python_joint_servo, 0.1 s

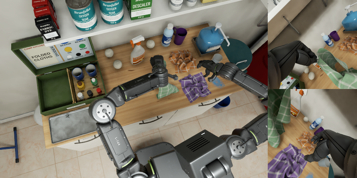R joints 99 82 -95 120 72 -59 35, 492 -329 1113, 4 1 -100, 99 14 4, 53, tips 13 7 105, 18 72 106, 3 72 105, -11 73 102, -24 74 92. L joints 116 16 -105 100 60 -60 81, 565 -68 1207, 27 -9 -96, -91 29 -29, 0, tips 13 -34 104, 18 -43 106, 4 -35 104, -10 -38 102, -23 -40 92. Torso joints 805. Base. Camera 141 207 2077, 35 -12 -93, -29 -96 1
right.servo_j([1.721, 1.432, -1.657, 2.090, 1.248, -1.029, 0.619])
right.gripper.move(0.053)
right.move_thumb(0.013, 0.007, 0.105)
right.move_index(0.018, 0.072, 0.106)
right.move_middle(0.003, 0.072, 0.105)
right.move_ring(-0.011, 0.073, 0.102)
right.move_little(-0.024, 0.074, 0.092)
left.servo_j([2.031, 0.276, -1.836, 1.743, 1.042, -1.042, 1.418])
left.gripper.move(0.000)
left.move_thumb(0.013, -0.034, 0.104)
left.move_index(0.018, -0.043, 0.106)
left.move_middle(0.004, -0.035, 0.104)
left.move_ring(-0.010, -0.038, 0.102)
left.move_little(-0.023, -0.040, 0.092)
torso.move(0.805)
base.move(0.000, 0.000, 0.000)

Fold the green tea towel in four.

right.move_little(-0.023, 0.074, 0.092)
left.servo_j([1.988, 0.337, -1.871, 1.763, 0.998, -1.020, 1.419])
left.move_thumb(0.015, -0.057, 0.093)
left.move_index(0.017, -0.029, 0.099)
left.move_middle(0.004, -0.032, 0.101)
